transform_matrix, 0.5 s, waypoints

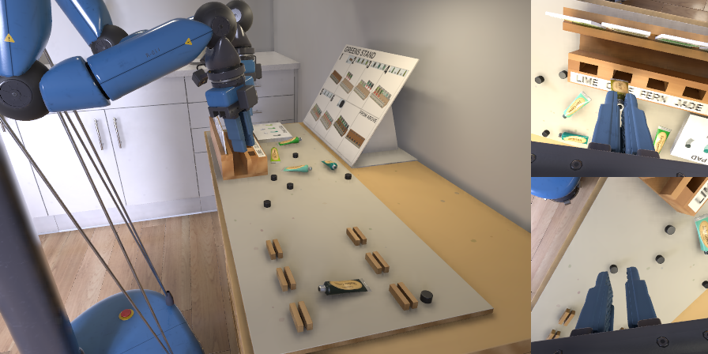R 338 -270 141, 17 -4 -99, 91 40 14, 19. L 457 -87 148, -5 -16 -99, 36 92 -17, 8. Base. Camera -3 -861 387, 50 75 -43, 83 -56 -3
right matrix: -0.388 0.906 0.167 0.338 0.916 0.399 -0.036 -0.270 -0.099 0.139 -0.985 0.141; gripper: 0.019
left matrix: -0.930 0.363 -0.054 0.457 0.367 0.916 -0.161 -0.087 -0.010 -0.170 -0.985 0.148; gripper: 0.008
base: 0.000 0.000 0.000

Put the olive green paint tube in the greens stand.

left matrix: -0.930 0.362 -0.060 0.457 0.367 0.917 -0.157 -0.085 -0.002 -0.168 -0.986 0.136; gripper: 0.000
